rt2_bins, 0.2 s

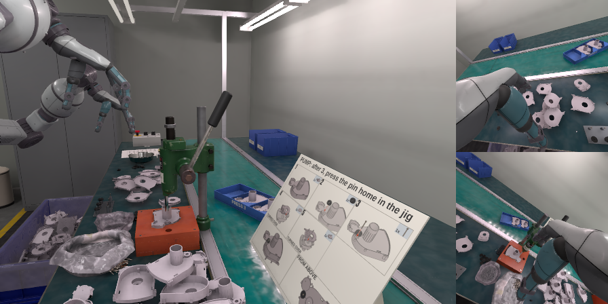R 600 -38 1172, 0 0 -100, 100 0 0, 119, tips 21 -14 152, 30 130 154, 6 130 155. L 596 457 1027, -3 -24 -97, -93 -34 11, 119, tips 21 14 152, 30 -130 154, 6 -130 154. Base. Camera 724 -904 1231, 26 94 -23, 96 -27 1

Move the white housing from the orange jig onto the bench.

0 128 128 128 128 128 128 0 128 128 128 128 128 128 128 128 128 139 108 114 118 130 142 0 128 128 128 128 128 128 128 128 128 128 128 128
